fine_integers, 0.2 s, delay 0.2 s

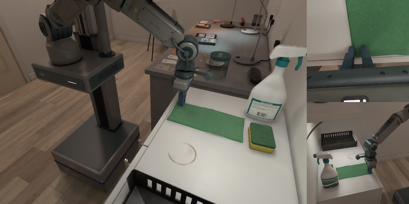R 77 622 814, -3 -1 -100, 100 0 -3, 14. Camera 666 776 1255, -73 -35 -59, -43 91 -1
7701,62244,81446,-22073,-22156,446,1448

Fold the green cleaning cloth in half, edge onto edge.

7706,62249,81226,-22022,-22117,448,1026
